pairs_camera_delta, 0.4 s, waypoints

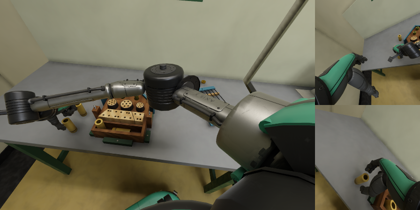R -363 60 495, -8 66 74, -24 -74 63, 51, tips 15 14 124, 24 80 125, 7 80 125, -10 40 65, -21 39 59. L -469 -8 125, -4 67 74, 31 71 -62, 96, tips 15 12 123, 21 -106 124, 4 -106 125, -13 -107 122, -28 -104 102. Base. Head -28 43. Camera 504, 4 -67 -74

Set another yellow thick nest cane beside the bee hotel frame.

R: position x=+4 y=-52 z=-58 rotation rx=-0.4 ry=+1.4 rz=-1.2 grip=-1 thumb thumb_x=+0 thumb_y=+0 thumb_z=+0 index index_x=+0 index_y=+0 index_z=+0 middle middle_x=+0 middle_y=+0 middle_z=+0 ring ring_x=+0 ring_y=+0 ring_z=+0 little little_x=+1 little_y=+0 little_z=-1 | L: position x=+0 y=+0 z=+0 | base forward=+0 left=+0 turn_left=+0.0
